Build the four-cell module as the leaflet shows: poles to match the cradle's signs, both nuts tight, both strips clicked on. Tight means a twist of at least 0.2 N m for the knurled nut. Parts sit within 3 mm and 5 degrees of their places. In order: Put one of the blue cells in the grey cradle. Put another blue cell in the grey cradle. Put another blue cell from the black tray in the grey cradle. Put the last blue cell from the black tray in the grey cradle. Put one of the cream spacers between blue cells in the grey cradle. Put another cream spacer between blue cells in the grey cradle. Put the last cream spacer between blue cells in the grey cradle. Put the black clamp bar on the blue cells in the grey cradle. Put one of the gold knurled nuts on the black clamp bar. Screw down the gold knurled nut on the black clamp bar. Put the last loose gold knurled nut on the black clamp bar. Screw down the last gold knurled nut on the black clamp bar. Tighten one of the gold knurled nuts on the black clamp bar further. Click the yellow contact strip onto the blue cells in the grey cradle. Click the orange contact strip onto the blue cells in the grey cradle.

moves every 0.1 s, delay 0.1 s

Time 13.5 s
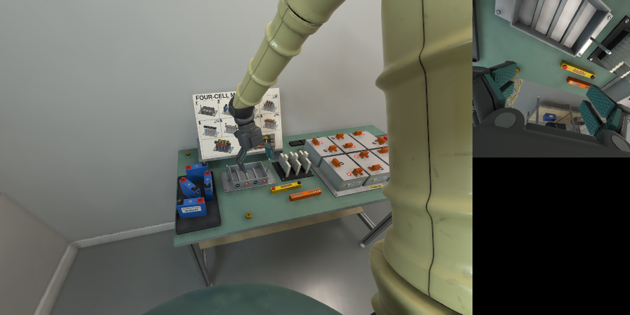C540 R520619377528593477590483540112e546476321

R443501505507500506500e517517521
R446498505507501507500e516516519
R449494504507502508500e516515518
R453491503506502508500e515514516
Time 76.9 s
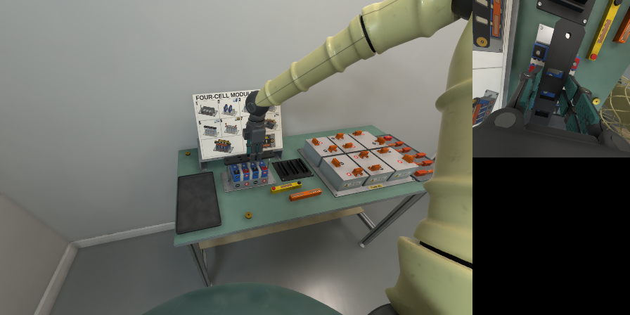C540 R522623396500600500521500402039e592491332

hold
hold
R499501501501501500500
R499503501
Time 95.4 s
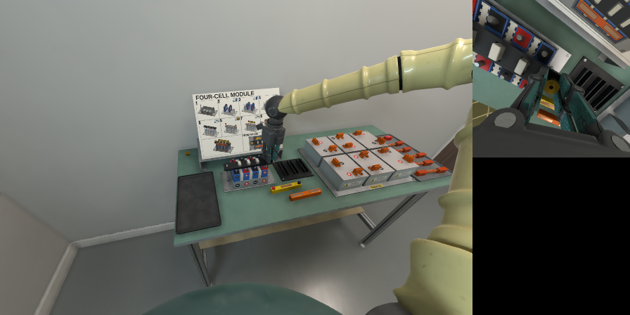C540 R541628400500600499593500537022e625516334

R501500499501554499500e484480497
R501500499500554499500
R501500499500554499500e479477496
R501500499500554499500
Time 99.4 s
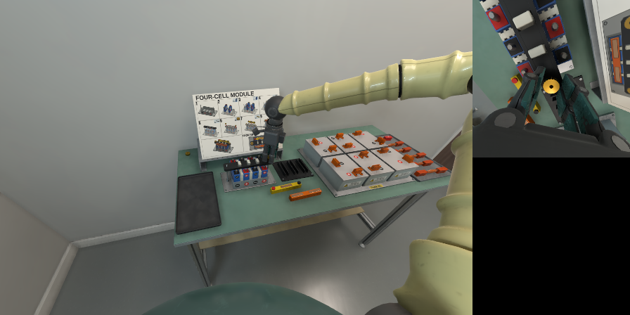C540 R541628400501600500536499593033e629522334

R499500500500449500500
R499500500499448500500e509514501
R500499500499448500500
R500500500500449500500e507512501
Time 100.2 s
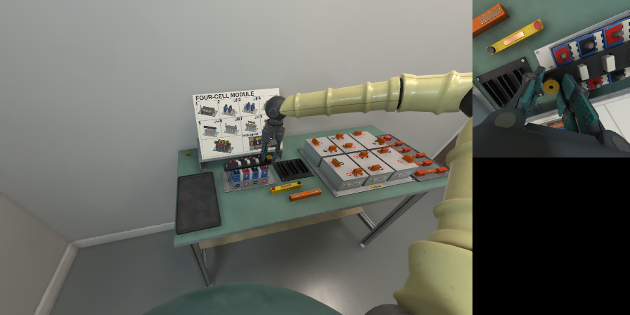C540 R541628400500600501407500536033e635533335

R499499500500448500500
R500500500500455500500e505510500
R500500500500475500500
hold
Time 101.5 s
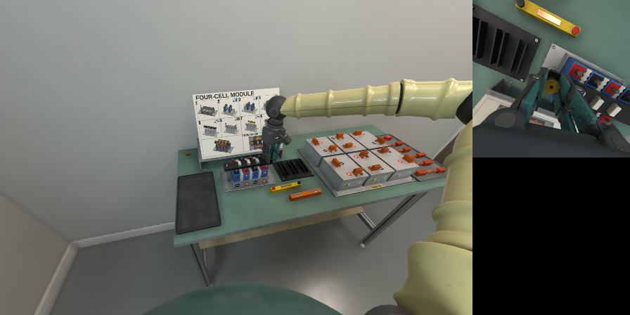C540 R541628400499600500406500465022e637538336

R500499499500544500500e497492499
R500499499500551500500
R500499499500552500500e496490499
R500499499500552500500
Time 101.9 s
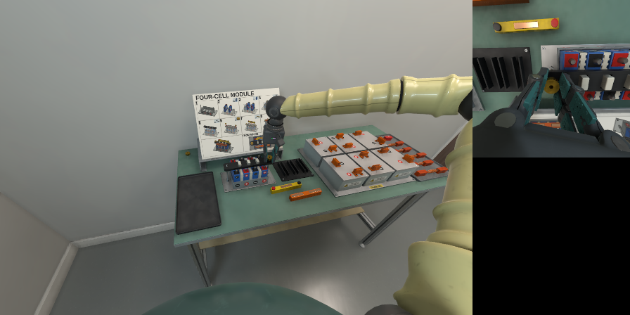C540 R541628400500600500402499520022e636534335

R500499499500552500500e495490499
R500499499500552500500
R499499500501552500500e493488499
R499499500501551499500
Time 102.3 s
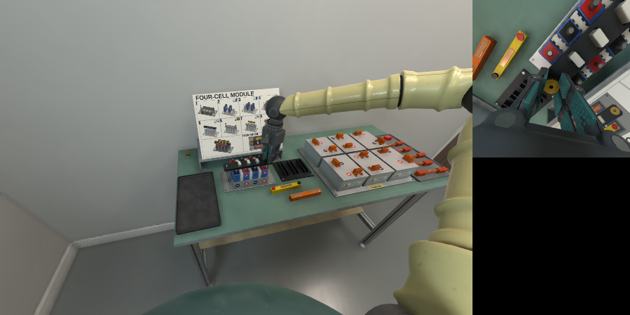C540 R541628400500600500446500584022e633530335

R499499500500551500500e492487499
R500499500500552500500e492488499
R500499500501552499500e492487499
R500499500500552499500
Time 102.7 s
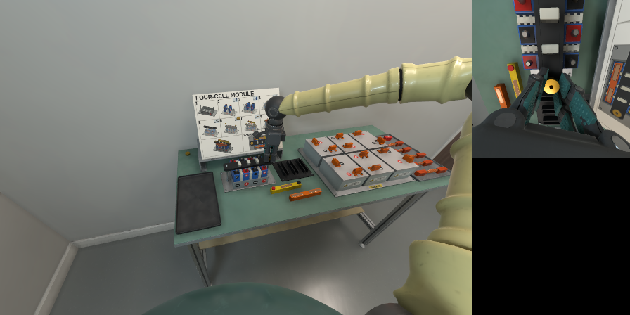C540 R541628400500600500521500598022e630524335

R500499500500551500500e489484498
R500499500501552499500e489484498
R500499500501553499500
R500499500501554499500e485480497
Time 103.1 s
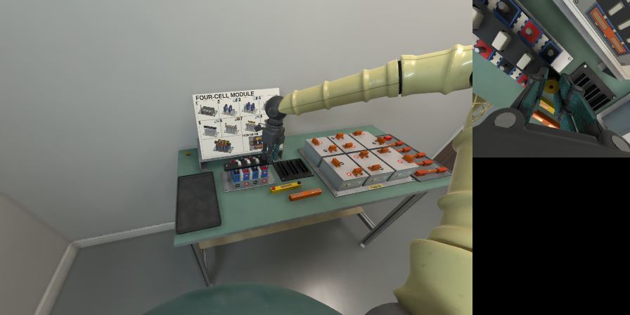C540 R541628400500600499584500554022e626518334

R500499500500554499500
R501499500500554499500e483479496
R501500500500555499500
R501500500500554499500e478477496
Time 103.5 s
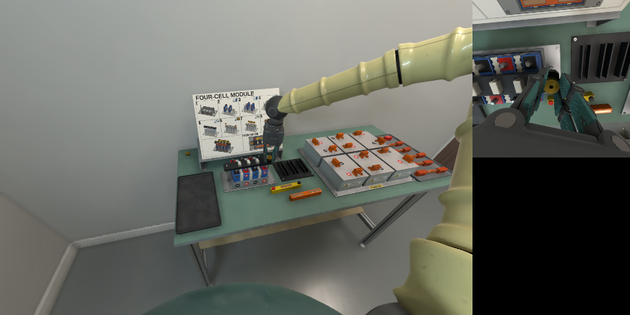C540 R541628400499600499597500474022e620510333

R501500500500554499500e477477496
R502500500500555499500e474476495
R502500500500554499500e471475495
R502500499500554498500e468475495
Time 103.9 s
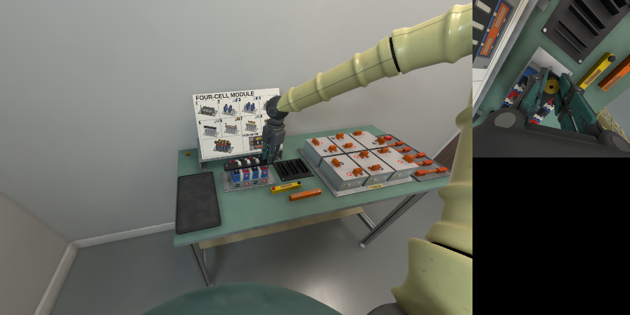C540 R541628400498600499546500411022e610500331

R502500499500554498500
R502500499500554498500e460476494
R503500499499554498500
R503500499499542499500
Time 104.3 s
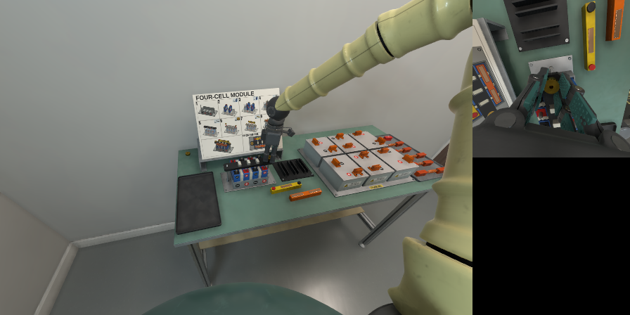C540 R541628401498600500466500406022e596490329

R503500499500520499500
hold
hold
R503499499499500499515
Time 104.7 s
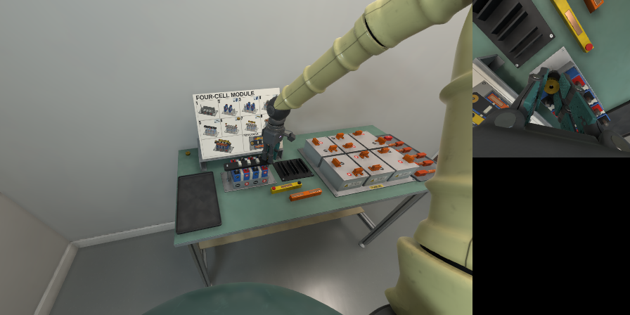C540 R541628401498600501433499426022e586485327

R503499499499500499511
hold
R500500499500499499500
R497501500500495499500e503502502
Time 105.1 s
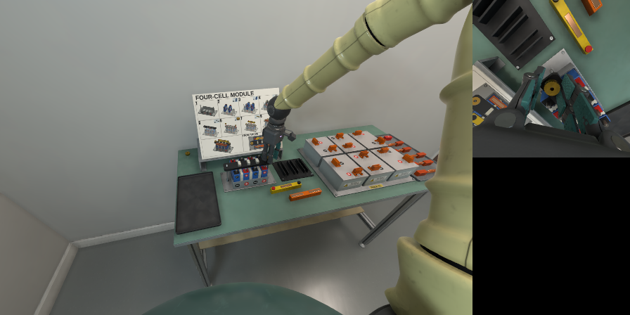C540 R542628400499600500433499426033e586485327

R497500500500476500500
R500500500500456500500e534517505
R501500499500448500500
R500500500500446500500e538524505
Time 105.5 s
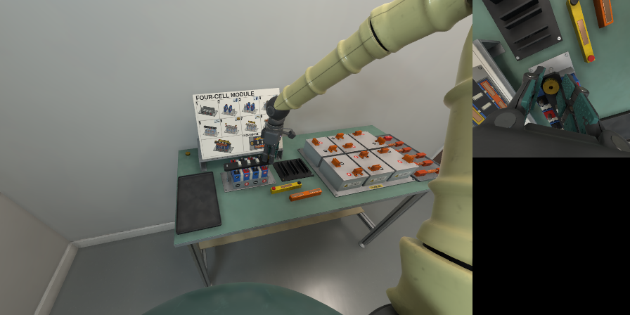C540 R541628400500600500463500407033e594489329

R498500500499446500500
R499500500499446500500e533526506
R500500500500447501500
R501500499500446501500e527524504
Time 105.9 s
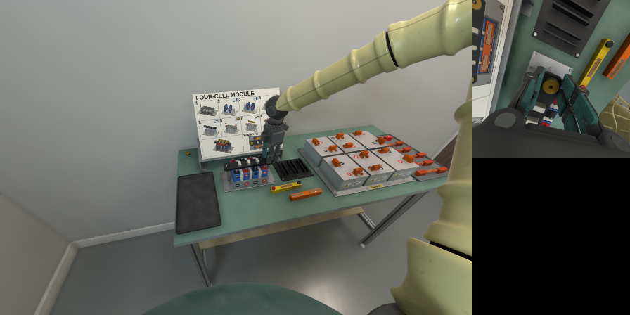C540 R541628400500600499543499410033e609499331

R500500499500446500500e524524504
R499500500500446500500
R499500500499446500500e518521504
R499500500499446500500e517522505
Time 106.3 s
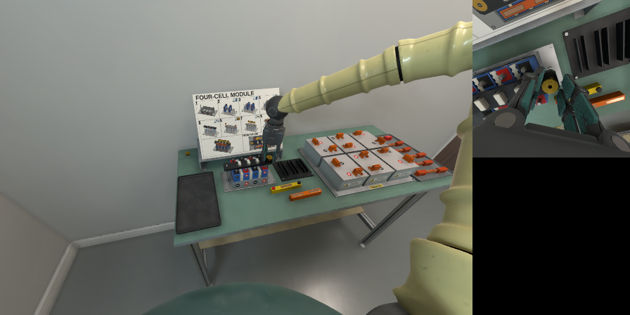C540 R541628400500600500596500471033e619509332

R499500500500446500500
R499500500500446500500e513518503
R499500499500447500500
R499500500500448500500e511517502
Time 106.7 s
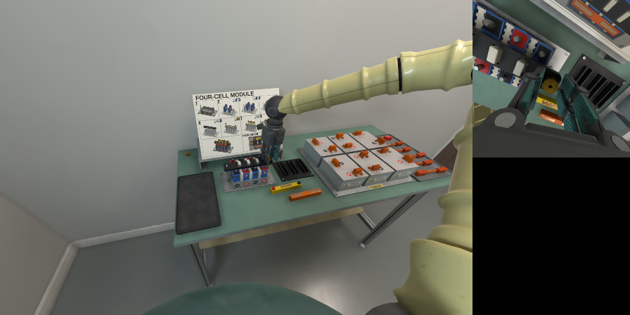C540 R541628400501600499586500551033e626518334

R499500500500449500500
R499500500500449500500e509515502
R499499500500448500500
R500499500500448500500e508514501
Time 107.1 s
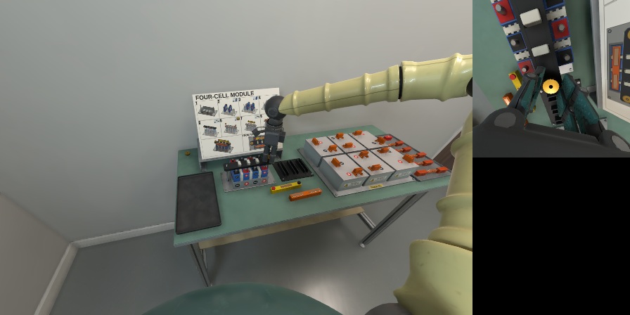C540 R541628400501600500525500597033e630524335

R500500500500448500500
R500501499499449500500e507513501
R499499500500449500500
R499500500500448500500e507512501
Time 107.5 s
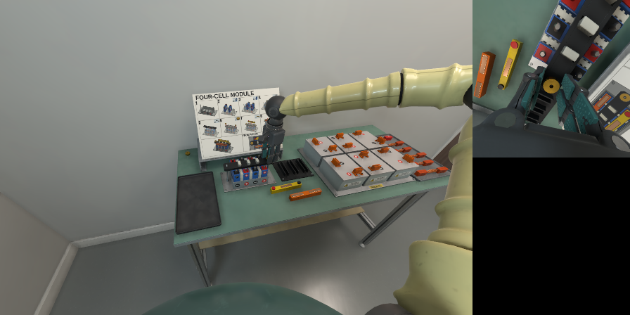C540 R541628400500600500449500586033e633530335

R499499499500448500500
R499500500500449500500e506512501
R499500500500449500500
R500500500500449500500e504510501
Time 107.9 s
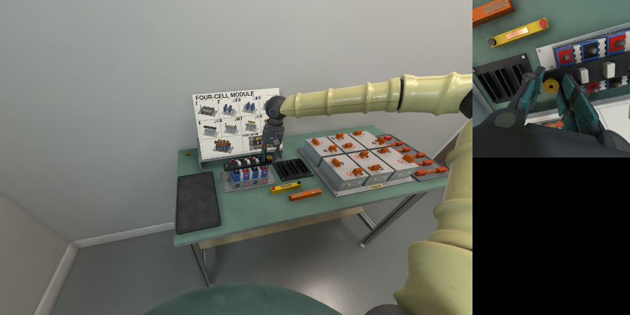C540 R541628400500600501403499524033e636535336

R500500500500457500500
R500499500500477500500
hold
R499500499
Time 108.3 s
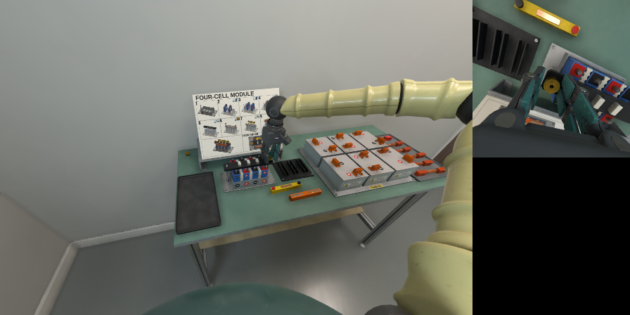C540 R541628400499600501406500465033e637538336

R499500499500500500500
R499500500500500500467
hold
hold
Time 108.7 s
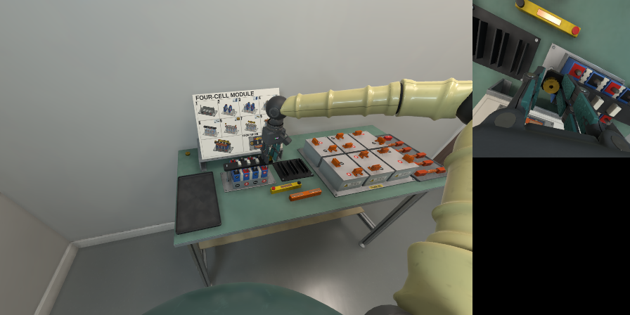C540 R541628400499600501406499465033e637538336

hold
R500499499500508500500e500501500
R500499499500528500500
R500499499500545500500e496493500
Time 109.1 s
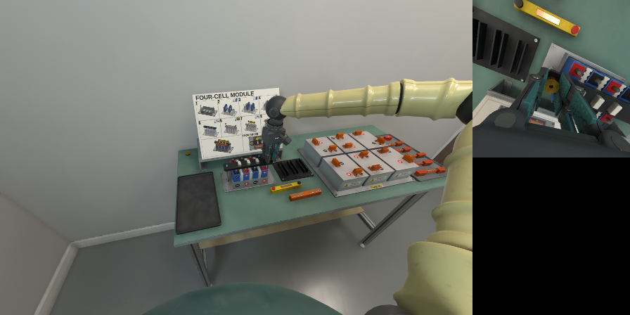C540 R541628400499600501405499470022e637538336

R500499500500551500500
R500499499500552500500e496491499
R500499499500552500500
R500499499500551500500e495490499
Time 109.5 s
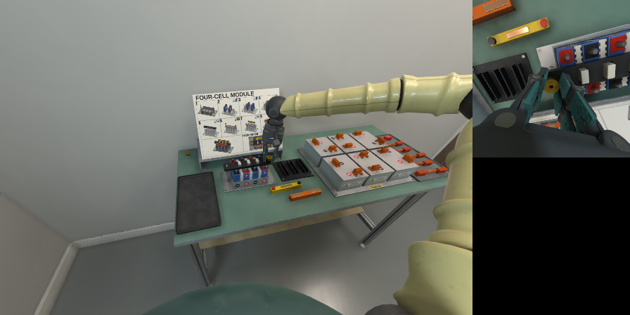C540 R541628400500600501409499541022e636534335

R500499499500552500500
R500499499500552500500e494489499
R500499499500552500500
R499499500500552500500e491487500
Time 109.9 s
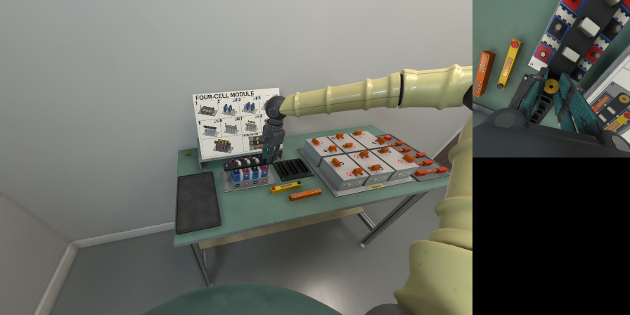C540 R541628400500600501465500594022e633529335

R499499500500551500500e492488500
R499499500500552500500
R500499500500552499500e491486498
R500499500500551499500
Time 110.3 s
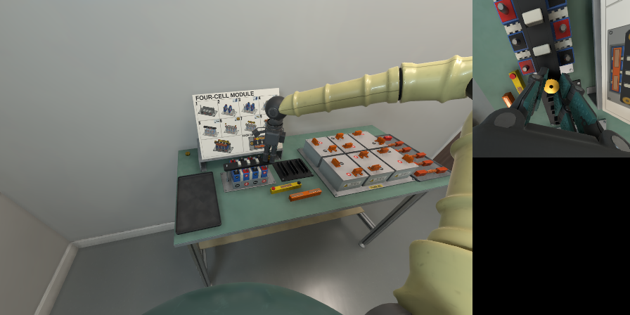C540 R541628400500600500542500591022e629523335

R500499500501551500500e489484498
R500499500501552499500e489484498
R500499500500552499500
R500499500500553499500e485480497
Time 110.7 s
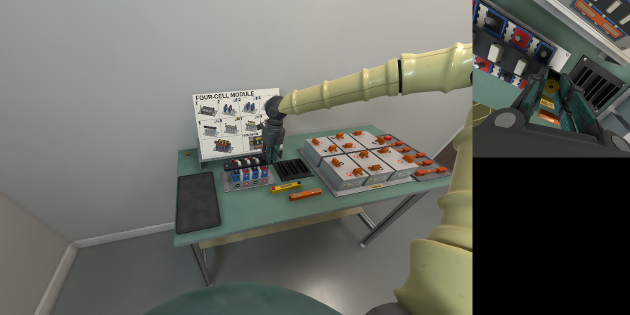C540 R541628400500600499594500534022e625517334

R500499500501554499500
R501499500501555499500e482478496
R501499500500555499500
R501499500500554499500e477477496
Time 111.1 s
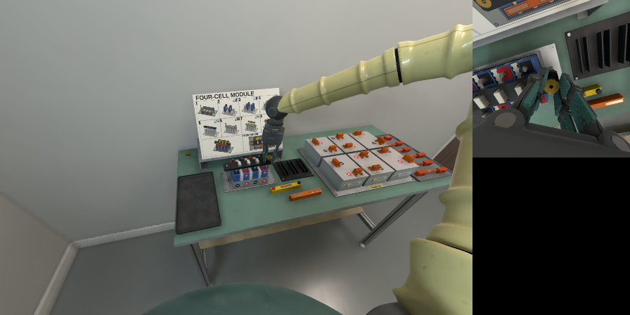C540 R541628400499600499589500455022e619508333

R502499500500554499500
R502499500500554499500e472475495
R502499499500554498500e469476495
R502500499500554498500
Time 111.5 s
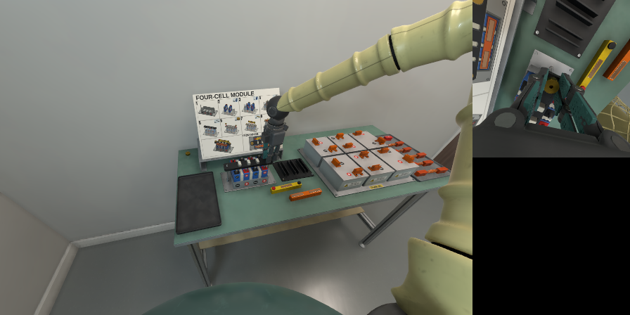C540 R541628400498600500527500404022e609499331

R502500499500554498500e461475495
R502500499499555498500
R503499499499543499500e466482496
R503499499500520499500
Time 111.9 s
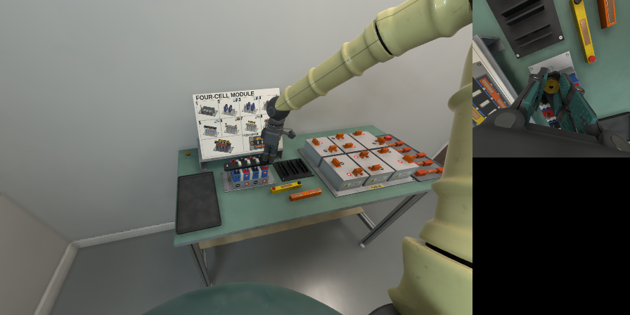C540 R541628401498600500447499415022e593488328

hold
R502499499
R502499499
R502499499500500498515
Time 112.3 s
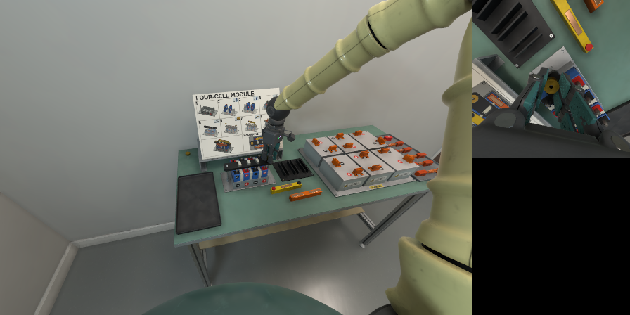C540 R541628400498600501433499426022e589486328

R503499499500500498514
R502499499
R499500499500499500500
R498495500
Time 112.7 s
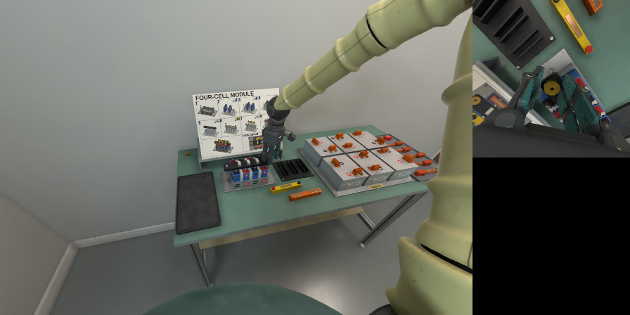C540 R541628400499600501433500426036e588486328

R499485500e493491491
R492475500499496500500e481483486
R478468499499488500500e469479485
R460474500499480500500e467486493
